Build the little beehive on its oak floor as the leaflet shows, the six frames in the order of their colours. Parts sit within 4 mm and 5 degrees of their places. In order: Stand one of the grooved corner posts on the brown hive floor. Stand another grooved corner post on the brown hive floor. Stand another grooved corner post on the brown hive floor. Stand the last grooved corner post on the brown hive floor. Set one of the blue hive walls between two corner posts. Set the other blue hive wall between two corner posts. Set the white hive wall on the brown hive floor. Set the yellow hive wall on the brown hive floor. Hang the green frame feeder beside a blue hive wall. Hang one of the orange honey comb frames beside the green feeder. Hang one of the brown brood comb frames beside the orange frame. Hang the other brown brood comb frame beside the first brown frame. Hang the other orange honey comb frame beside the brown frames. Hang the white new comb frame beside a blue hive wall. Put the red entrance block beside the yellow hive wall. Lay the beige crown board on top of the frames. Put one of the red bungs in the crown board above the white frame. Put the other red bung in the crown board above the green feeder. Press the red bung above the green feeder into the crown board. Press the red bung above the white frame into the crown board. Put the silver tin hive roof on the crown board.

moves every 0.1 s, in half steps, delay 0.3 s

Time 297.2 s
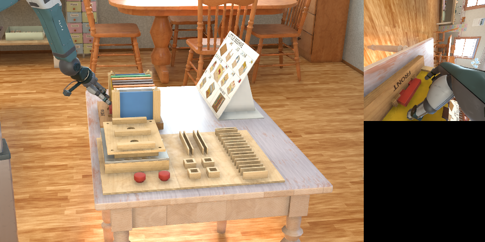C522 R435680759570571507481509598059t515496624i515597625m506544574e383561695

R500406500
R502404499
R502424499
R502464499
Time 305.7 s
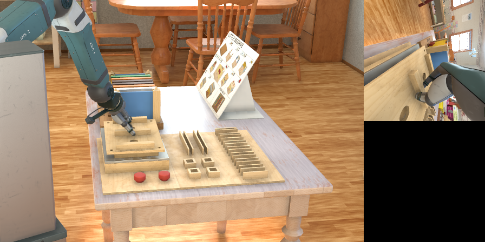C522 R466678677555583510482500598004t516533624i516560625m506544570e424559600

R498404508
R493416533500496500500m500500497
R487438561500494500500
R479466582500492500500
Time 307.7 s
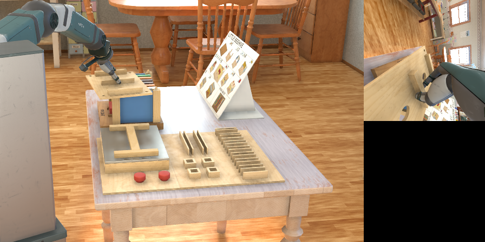C522 R449651726552583519465500594005t516533624i516560625m507545562e412575610

R501502502 B555499472
B561498469
B563498466
B562498468
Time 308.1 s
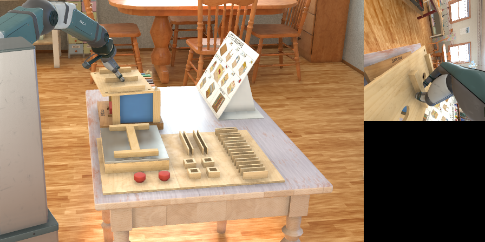C522 R452651734553583517469500595005t516533624i516560625m507545562e410575620

R500498500 B558498472
B550499475
B538499481
B525500487
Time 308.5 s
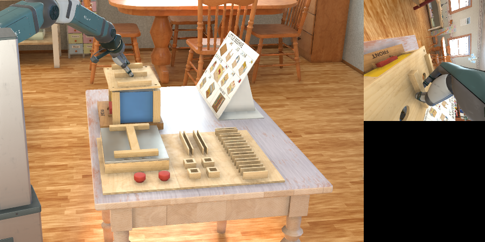C522 R459651750554583512479500598005t516533624i516560625m507545562e407575641

R500494496 B511500494
hold
hold
hold
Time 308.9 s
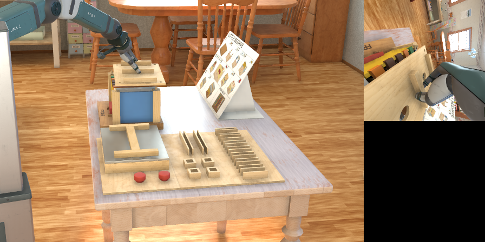C522 R465651761555583508485501599005t516533624i516560625m507545562e405575655

hold
hold
hold
R488506503500498500500
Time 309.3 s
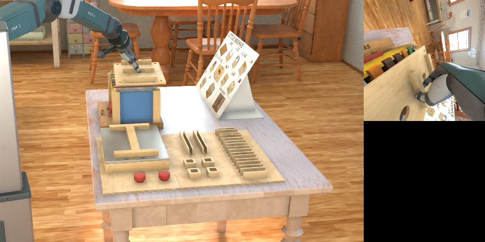C522 R465651761555583508485500599005t516533624i516560625m507545562e405575655

R476514511497494499500
R473514510497494499500
R479508509499496498500
R486504504
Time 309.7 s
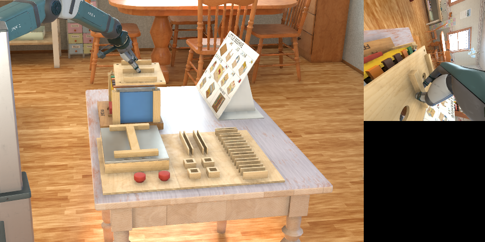C522 R464651761555583509484500599005t516533624i516560625m507545562e405575655

R494502502500498500500
R498498501
hold
hold
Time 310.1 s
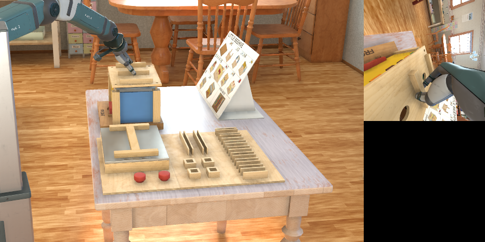C522 R460654763555583509481502598005t516533624i516560625m507545562e403576656

R497502499
R498504501
R498508501
R500512500
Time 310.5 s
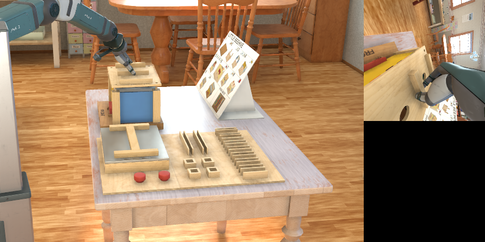C522 R459654763555583509481502598005t516533624i516560625m507545562e403576656

R499514498
R500512500
R500506500
hold
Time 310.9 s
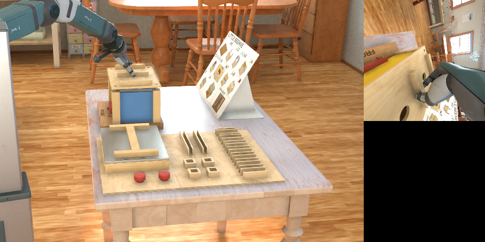C522 R459656764555583509480502598005t516533624i516560625m507545562e403578657

hold
hold
R500500500t500508498i501492498
Rt499500500i500499500
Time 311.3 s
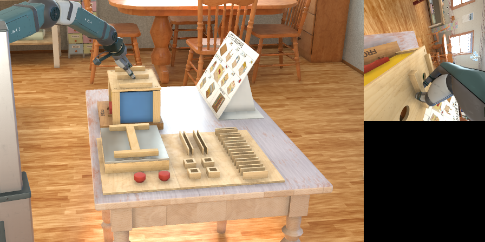C522 R459658764555583509481502598005t516533624i516560625m507545562e403579657

Rt500498500i500502500
R499498498t500496500i500504500
Rt500494499i500507499m500500502
Rt500495500m500499507
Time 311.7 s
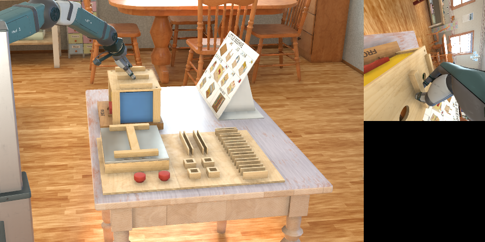C522 R459658764555583509481502598007t516531625i515561626m507545562e403580657

Ri500503500m500499506
Rt500499500m500500506
R500492500m500500502
R500476500m500500502
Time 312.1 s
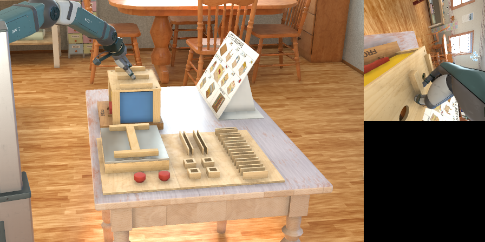C522 R459658764555583509480502598015t515526624i515568625m507544566e403579657

R502454499m499500502
R502436499
R500444500m500500502
R500472500m500500502
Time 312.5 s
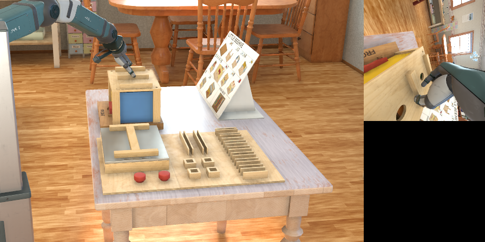C522 R459655764555583509480502598015t515526624i515568625m507544570e403578657

Rm500500502
Rm500500502
hold
Rt500499501i500502501m500500502
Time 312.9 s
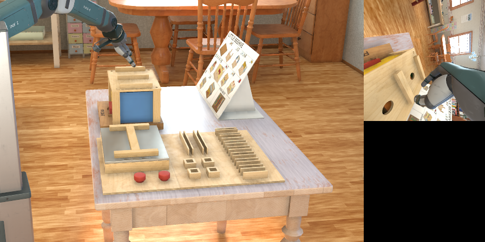C522 R459646764555583509481502598015t515526624i516568626m506544573e403572655

Rt499491502i500511502m499501510
Rt499478502i503524502m498514535
Rt500469499i507531499m499536547
Rt501471497i506524497m499558539
Ri506514496m502545517
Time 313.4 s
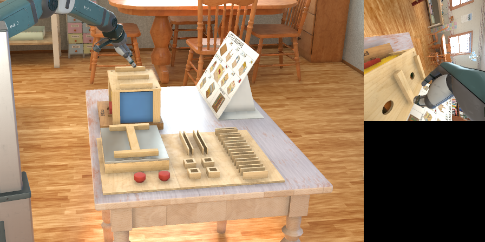C522 R459646764555583509481502598023t515521626i516575627m506543580e403572655

Rm502530502
Rt500497499m502513499
hold
R501500497t500506501i500499500m500495500
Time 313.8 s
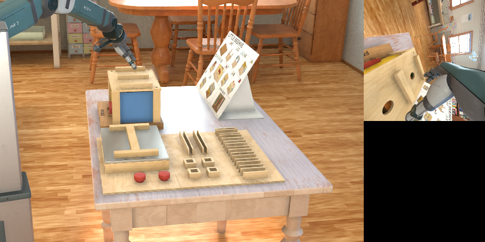C522 R459646764555583509481502598095t515490624i523602625m506597626e403572655

R523500473500508504500t500516501i500491500m500488500
R553500442501518509500t500516501m500488500
R570498420502524511500t499512500m500488500
R571500414502526511500t499512500i500494499m500488500
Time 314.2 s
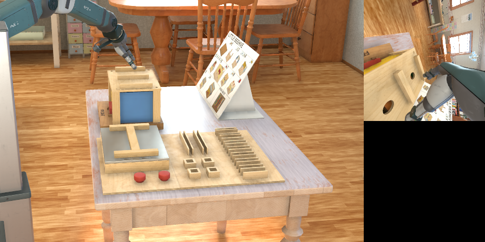C522 R460646763555583509481502598094t516491624i524599626m507603625e403571655

R567500412502526511500t500506500i500491499m500488500
R566502410502526511500t500506500i500490500m500490500
R564500407504526509500t500504500i500495500m500495500
R560500405504526509500i500495500m500497500
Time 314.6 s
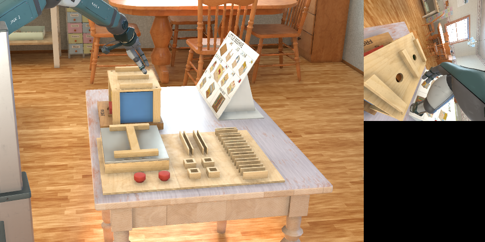C522 R473646746549587501498499600064t515509624i524589626m507587625e408563649

R557500404502526511500t500499500i501500500m500499500
R554500403503528512500t500503500i500498500m500497500
R552502400505528511500t500501500i500498500m500499500
R548502398504528509500t500504500m500498500
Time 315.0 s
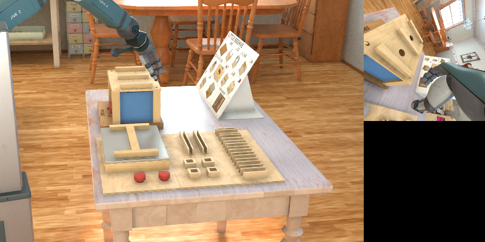C522 R486646727542591495517497598052t515513624i524581625m507579625e414555641

R543500396504528509500t500501500m500501500
R540500396505528511500
R538500393506530510500m500501500
R535500392506530510500
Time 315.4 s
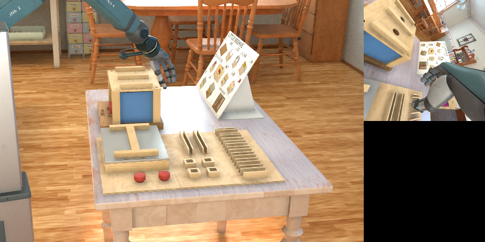C522 R495647706533594490538496593048t515515624i524579625m506577625e418548633

R530500391506530510500
R525500391506530510500
R521498389506530510500
R519498388506532510500
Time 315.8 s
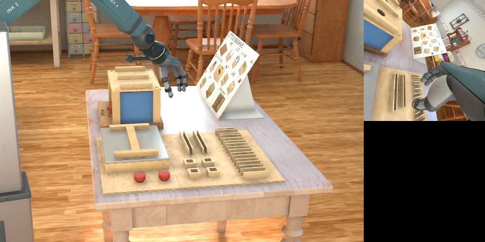C522 R502647683524596489557495582048t515515624i524579625m507578625e421542623

R513500387508532509500
R510500386508532509500
R506500387508532509500
R500500386508534509500
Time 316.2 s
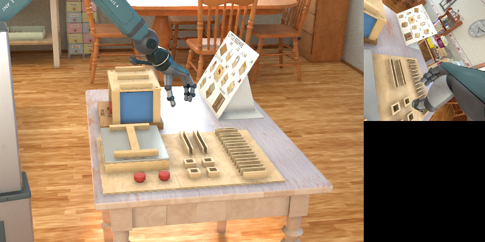C522 R506647661514598490575496566048t515515624i524579625m507578625e422537613

R496498386508534509500
R492498387508534509500
R486498390509534506500
R485500395509534506500
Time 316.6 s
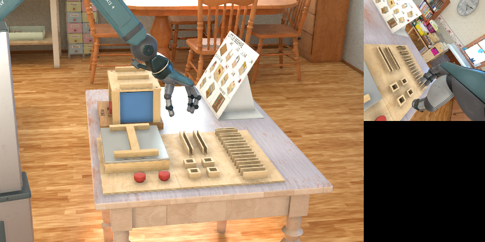C522 R506647637506600494589497546048t515515624i524579625m507578625e422532604

R489500427506522506500
hold
R500500493
R501500497500500500500
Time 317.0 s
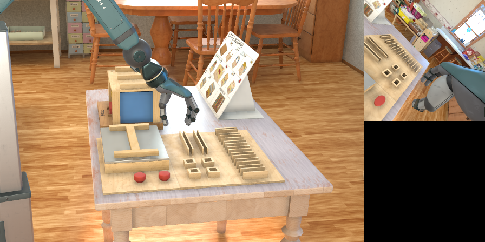C522 R503647616500600500597500522048t515515624i524579625m507578625e420528594

hold
hold
B507500501
B521500504
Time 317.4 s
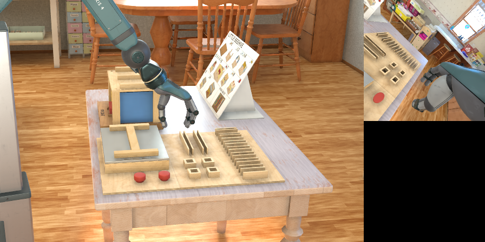C522 R502647614500600500598500521048t515515624i524579625m507578625e419527592

B537500506
B548500507
B553500508
B550500509
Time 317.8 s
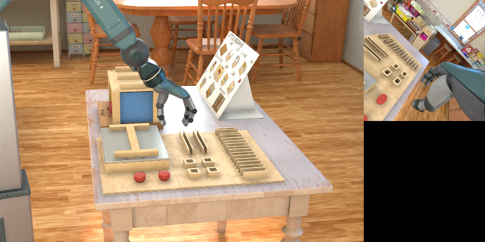C522 R500647620500600500598500522048t515515624i524579625m507578625e418527596

B539500507
B523500504
B509500497
B507500483
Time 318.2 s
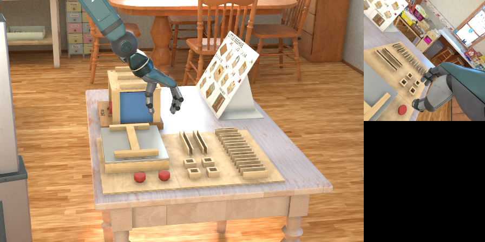C522 R491647643500600500597500524048t515515624i524579625m507578625e410527617

B513500464
R499500503 B521499448
B524499441
R501500497500500500500 B523499445
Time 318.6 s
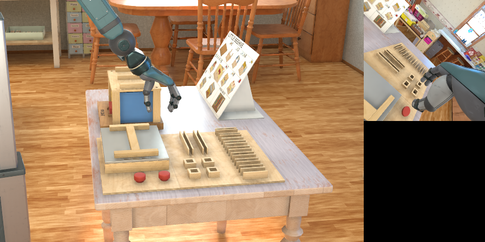C522 R491647644500600500598500521048t515515624i524579625m507578625e407527622

B517499459
R500500500 B510500477
hold
R500500500
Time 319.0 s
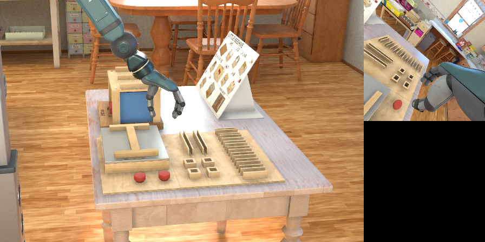C522 R494647632500600500600500505048t515515624i524579625m507578625e408527623

hold
hold
hold
hold
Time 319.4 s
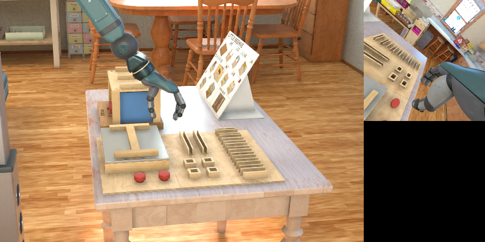C522 R494647630500600500600500503048t515515624i524579625m507578625e408527624

R500506500
R500540500
R500578500
R500598500
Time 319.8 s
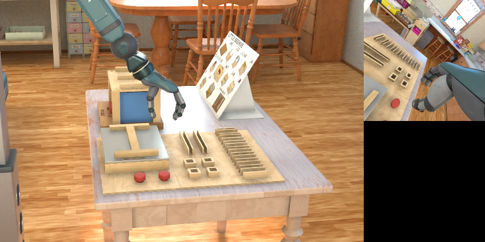C522 R494647630500600500600500503048t515515624i524579625m507578625e408527624

R501600502
R500598500
R500594500
R499586498
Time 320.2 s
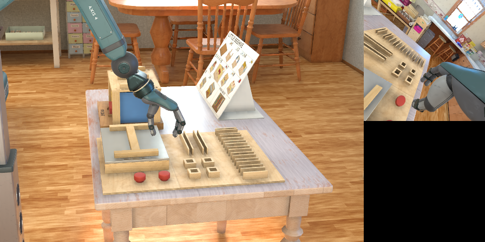C522 R494663631500600500600500503048t515515624i524579625m507578625e417534624

R500572500
R499542498
R500514500
hold
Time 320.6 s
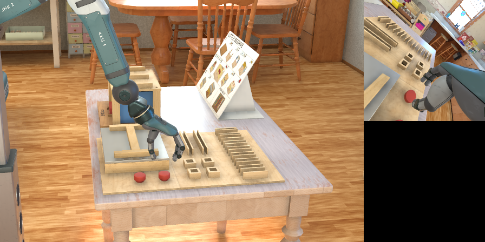C522 R494682630499600500600501503048t515515624i524579625m507578625e427548625

hold
hold
R500520500
R500540500
R500542500
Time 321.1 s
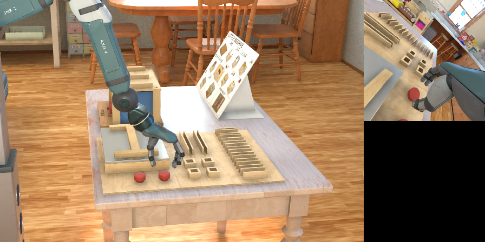C522 R494686630500600500600500503048t515515624i524579625m507578625e430553625

R502532499
R500518500
hold
hold
